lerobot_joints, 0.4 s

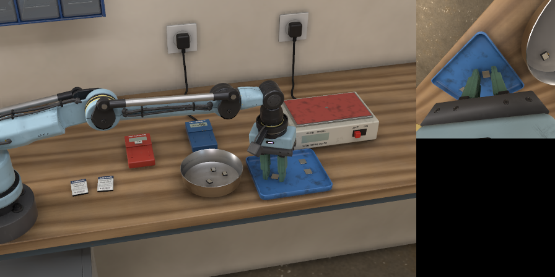R joints 0 82 93 0 85 -60, 615 4 19, 9 0 -100, -86 50 -7, 27. Camera 267 -1036 883, 15 80 -57, 98 -20 -2
{"j1.pos": -0.3, "j2.pos": 81.8, "j3.pos": 93.0, "j4.pos": 0.0, "j5.pos": 85.1, "j6.pos": -59.8, "grip.pos": 29}

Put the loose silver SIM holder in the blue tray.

{"j1.pos": -0.3, "j2.pos": 78.4, "j3.pos": 91.1, "j4.pos": 0.0, "j5.pos": 85.1, "j6.pos": -59.8, "grip.pos": 29}
